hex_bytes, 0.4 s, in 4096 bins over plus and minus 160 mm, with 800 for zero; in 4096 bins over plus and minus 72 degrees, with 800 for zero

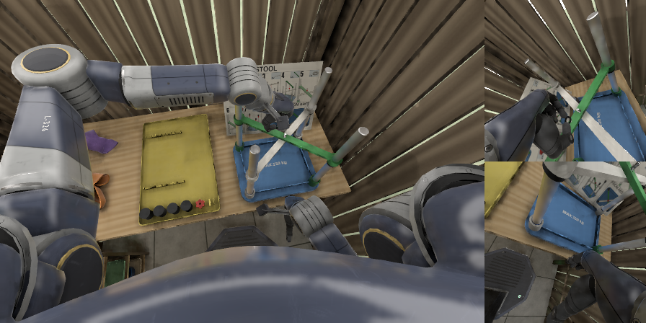R 153 637 90, 3 92 -40, 16 39 91, 96, tips 15 -12 123, 21 106 124, 4 106 125, -13 107 122, -28 104 102. L 103 464 345, 0 100 -1, -82 0 -57, 2, tips 18 -34 107, 19 -58 108, 7 -44 67, -10 -41 59, -21 -41 54. Base. Head -6 64. Camera 1564, 0 90 44, 100 0 0

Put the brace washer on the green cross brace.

7F68038028008008000008008008008008008008008008008008008008008008008BA6759BA8007F57DFFF08008008008008008008017F37F88008008007FE8057F4800800800800800
